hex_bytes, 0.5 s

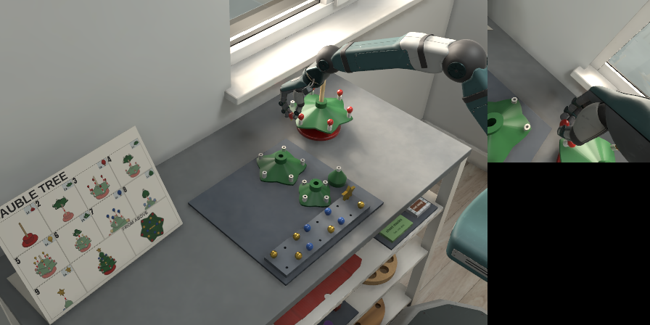R 141 1074 1355, 2 99 -14, -73 11 68, 10, tips 15 34 124, 23 59 125, 6 60 125. Camera 1195, 0 68 73, 100 0 0

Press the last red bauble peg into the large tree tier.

43DAFF7227E682B976FFF800800800800800800800800800
